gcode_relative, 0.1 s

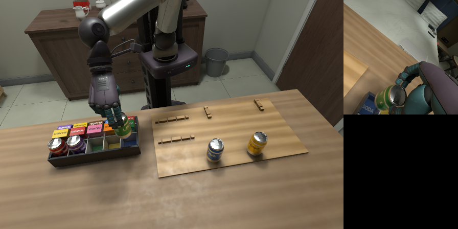R 494 -386 202, 1 0 -100, 94 -34 0, 43, tips 15 14 124, 25 72 125, 6 73 125, -10 42 56, -22 42 51. Base. Camera 905 -419 623, -59 31 -74, 49 87 -3

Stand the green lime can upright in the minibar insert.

G91 G1 X-12.7 Y-22.9 Z-3.4 A0.0 B0.0 C0.0 S28.4
